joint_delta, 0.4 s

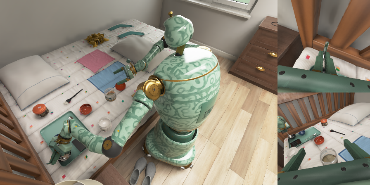R joints 105 6 -107 106 9 -38 -80, 502 213 211, 35 88 -32, 93 -37 0, 110. L joints -29 63 40 90 49 -100 -49, 280 798 110, -23 77 -59, 96 29 1, 7. Torso joints 124. Base. Camera -158 587 923, 48 -44 -76, -65 -76 2

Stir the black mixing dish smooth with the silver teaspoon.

R501500500500501500500500 L652562407372788292725493 B500500500
